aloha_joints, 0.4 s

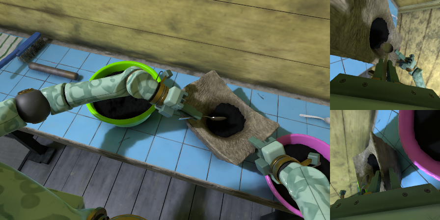R joints 92 104 -95 106 146 -27 15, 529 -495 132, 69 34 -64, -41 -54 -74, 23. L joints 89 -15 -72 58 -106 50 28, 566 -305 172, -3 -87 -50, -22 -48 85, 12. Torso joints 70. Camera 202 -296 766, 52 13 -85, 23 -97 -1
[1.558, -0.267, -1.255, 1.016, -1.847, 0.880, 0.483, 0.11, 1.613, 1.809, -1.652, 1.859, 2.542, -0.464, 0.264, 0.21, 0.070]

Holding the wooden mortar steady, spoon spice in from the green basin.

[1.693, -0.181, -1.296, 1.101, -1.842, 0.993, 0.306, 0.02, 1.619, 1.807, -1.658, 1.858, 2.550, -0.460, 0.255, 0.16, 0.070]
